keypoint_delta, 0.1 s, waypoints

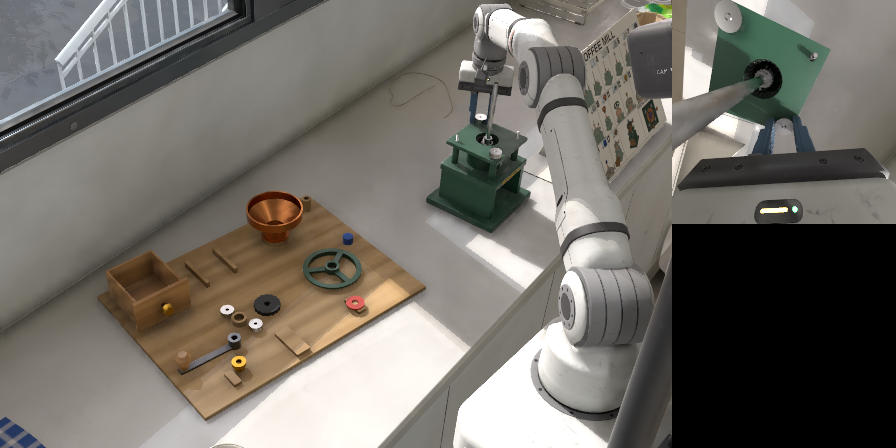R 333 1054 1652, 0 100 -2, -98 1 22, 25. Base. Camera 1233, 1 64 77, 100 -2 0

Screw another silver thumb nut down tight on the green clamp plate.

R499501498467500489538501506 B500500500
